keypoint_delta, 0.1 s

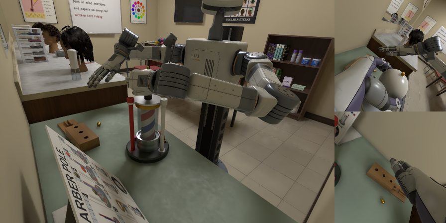R -229 247 751, 0 100 0, -66 0 -75, 29, tips 55 104 74, 27 143 97, 4 153 102, -18 144 98, -40 123 85. L -61 165 587, 12 35 93, 99 0 -12, 68, tips 15 -6 124, 23 -89 125, 6 -88 125, -10 -42 56, -22 -42 51. Base. Camera 470, 2 44 90, 100 -5 0

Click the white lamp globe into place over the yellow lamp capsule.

R500500500497500497503500504t501500499i500500500m500500500r500500500 L501502500485500501514500497t501482499i499510500m500510499r500500500l500500500
